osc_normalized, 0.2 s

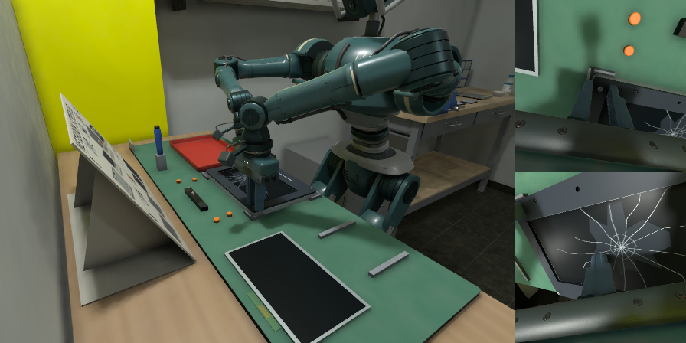R 427 2 38, 0 43 -91, 1 -91 -42, 0. L 511 134 43, 0 0 -100, 1 -100 0, 22. Base. Camera 834 639 392, -49 -77 -41, -84 53 2

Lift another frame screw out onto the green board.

[0.000, 0.000, 0.000, 0.000, 0.000, 0.000, 1.00, 0.000, 0.000, 0.000, 0.000, 0.000, 0.000, 0.60, 0.000, 0.000, 0.000]
